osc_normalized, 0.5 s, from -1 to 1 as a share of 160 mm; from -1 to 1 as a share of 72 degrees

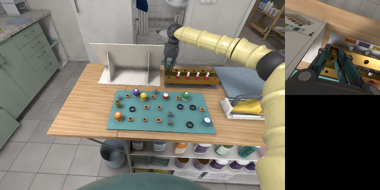R 909 -210 82, 0 2 -100, -10 -99 -2, 25. Base. Camera 131 -4 618, 70 -3 -72, -4 -100 0

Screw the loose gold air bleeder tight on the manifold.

[0.000, -0.002, 0.000, -0.001, 0.020, -0.659, 1.00, 0.000, 0.000, 0.000]
